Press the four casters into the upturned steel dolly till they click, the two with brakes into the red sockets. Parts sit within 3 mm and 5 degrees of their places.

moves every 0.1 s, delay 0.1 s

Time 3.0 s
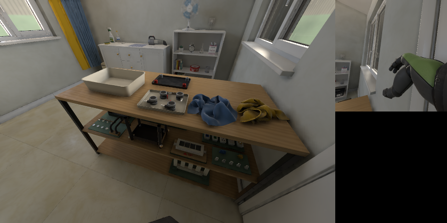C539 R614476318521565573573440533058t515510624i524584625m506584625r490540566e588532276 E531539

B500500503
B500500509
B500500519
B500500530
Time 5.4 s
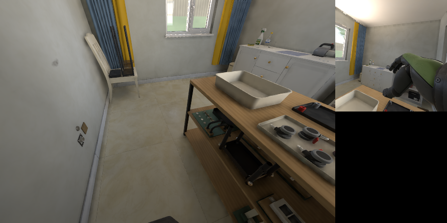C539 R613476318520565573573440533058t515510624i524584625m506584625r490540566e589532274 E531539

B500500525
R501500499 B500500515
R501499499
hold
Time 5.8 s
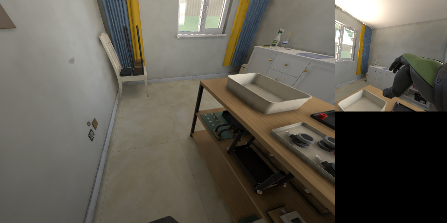C539 R614476318520565573573440533058t515510624i524584625m506584625r490540566e588533276 E531539

hold
hold
hold
E496499
E480497
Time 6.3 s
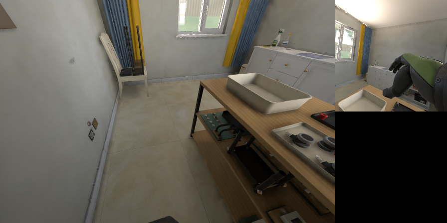C539 R614475318520565573573440533058t515510624i524584625m506584625r490540566e588532276 E531539

E451492
E416486
E383480
E360476
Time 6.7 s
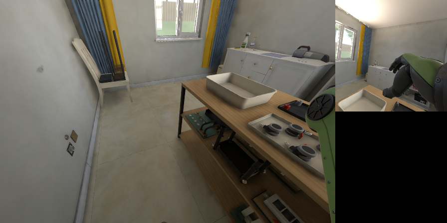C537 R593476340505565576565440547058t515510624i524584625m506584625r490540566e576533293 E519537

E349475
E350475
E365477
E391482
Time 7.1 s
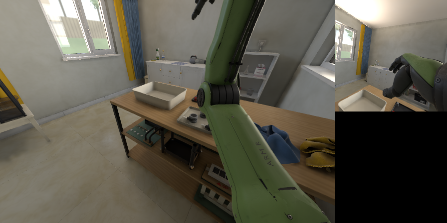C531 R512478373460565565526440576058t515510624i524584625m506584625r490540566e526535326 E484531

E427488
hold
hold
hold
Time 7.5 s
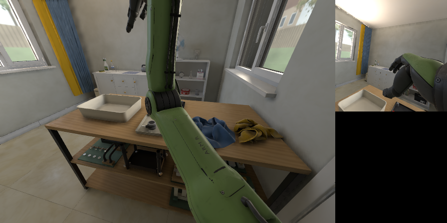C528 R467479370442565549501440580058t515510624i524584625m506584625r490540566e494536329 E466528

hold
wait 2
R500501501
R501509504498501500500
R501520509496502501500
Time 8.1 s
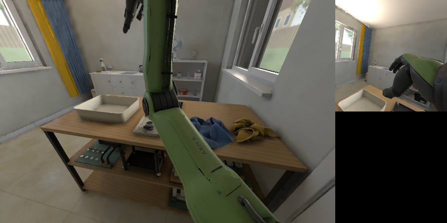C528 R465480370442565549500440580058t515510624i524584625m506584625r490540566e493536329 E465528

R502533515494503501500
R502543520492505501500
R503553524490506501500
R504559525488507502500
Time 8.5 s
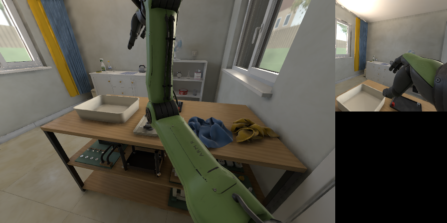C528 R466497378443569545507450586058t515510624i524584625m506584625r490540566e495550333 E465528

R504562525488507502500
R504562524488507501500
R505563522489507501500
R505563521489508501500
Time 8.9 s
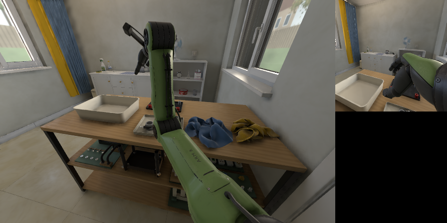C528 R468520386446574539516463592058t515510624i524584625m506584625r490540566e498564336 E465528

R506564519489508501500
R506564518489508501500
R506565516489508501500
R507565515489509501500
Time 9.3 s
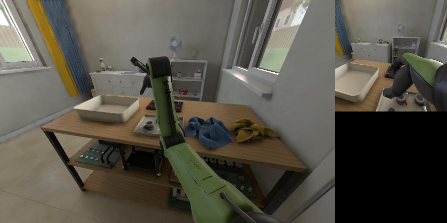C528 R470547394448579534527478594058t515510624i524584625m506584625r490540566e504582335 E465528

R507565513490509501500
R508564512490508501500
R507558510491508501500
R507550508492507501500
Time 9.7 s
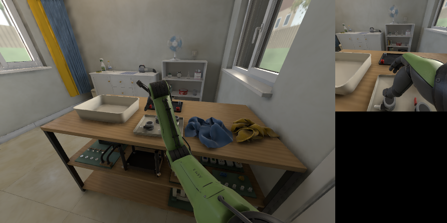C528 R473573399451582528538492592058t515510624i524584625m506584625r490540566e510597332 E465528

R505539505494505501500
R504528504496503500500
R502514502498502500500
R501505501
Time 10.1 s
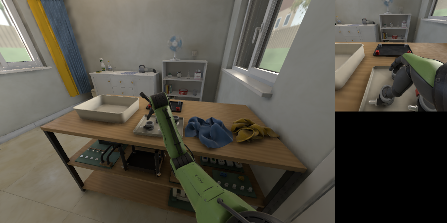C528 R475588401452584525545499590058t515510624i524584625m506584625r490540566e514605328 E465528

hold
hold
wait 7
R496507493501500502500
R492515488502500504500
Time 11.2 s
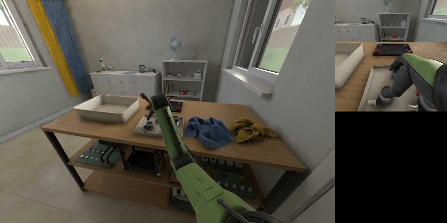C528 R475588401452584525545500589058t515510624i524584625m506584625r490540566e515606328 E465528

R492521488
R495520492501500502500
R497517495
R498513497500500501500
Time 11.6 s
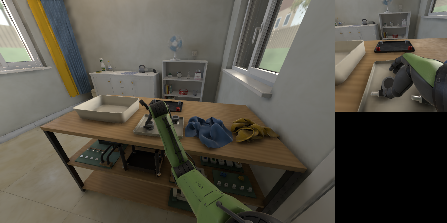C528 R473595397448581526545500589059t515510624i524584625m506584625r490540566e516613323 E465528

R499507499
R499503500
hold
Rt500505500i500496500m500496500
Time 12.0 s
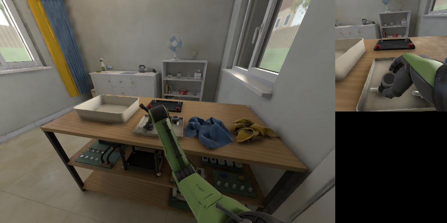C528 R472599396447581526545500589059t515510624i524584625m506584625r490540566e517615322 E465528

Rt500506500i500495500m500495500
Ri500495500
Rt500504500i500495500m500496500
Rt500504500i500495500m500496500
